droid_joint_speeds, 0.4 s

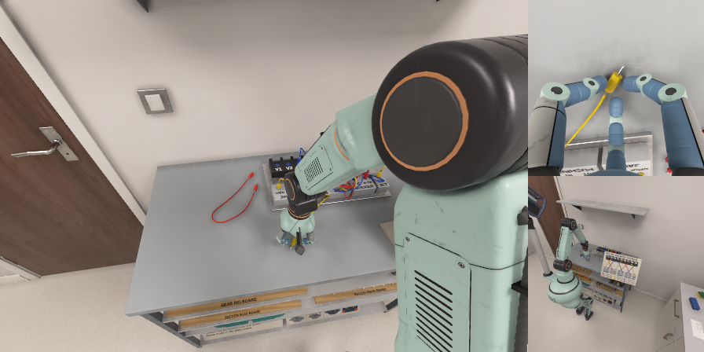R joints -11 21 124 -3 26 -38, 372 78 884, 1 1 -100, 62 78 1, 22, tips 0 -20 146, 16 9 146, -16 10 146. Torso joints 274. Base. Camera 52 202 1523, 67 -7 -74, -10 -99 0

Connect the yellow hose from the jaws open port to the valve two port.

[0.00, 0.06, 0.01, -0.02, -0.08, 0.02, 0.83, 0.000, 0.005, -0.001, 0.000, -0.001, 0.000, 0.004, 0.001, 0.000, 0.000, 0.000, 0.000, 0.000]
